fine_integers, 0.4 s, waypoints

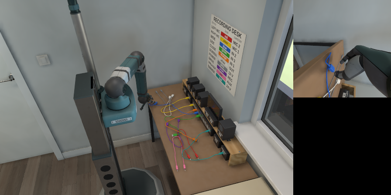R 342 466 54, 66 19 -73, -19 98 7, 17, tips 15 24 124, 15 70 126, 6 43 74. Base. Camera 86 -1004 1219, 11 79 -60, 98 -20 -9
34230,46645,5357,-1985,23814,1803,1730,1498,2405,12424,1511,6973,12560,583,4298,7421,0,0,0

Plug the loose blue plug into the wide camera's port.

34139,46547,5156,-3421,22183,1674,1712,1509,2399,12426,1492,6983,12551,572,4309,7444,-12,0,-3
